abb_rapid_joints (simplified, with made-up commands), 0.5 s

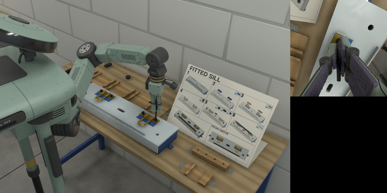R joints -43 106 68 116 66 101 -19, 602 -134 142, 1 -3 -100, -86 -51 0, 5. Torso joints 618. Base. Camera -156 -898 976, 54 60 -59, 75 -67 1
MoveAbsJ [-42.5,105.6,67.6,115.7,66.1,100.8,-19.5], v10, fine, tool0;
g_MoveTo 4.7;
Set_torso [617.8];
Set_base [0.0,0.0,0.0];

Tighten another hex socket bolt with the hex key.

MoveAbsJ [-42.0,105.0,67.4,115.2,64.9,102.0,46.6], v10, fine, tool0;
g_MoveTo 0.0;
Set_base [-0.1,0.1,0.0];
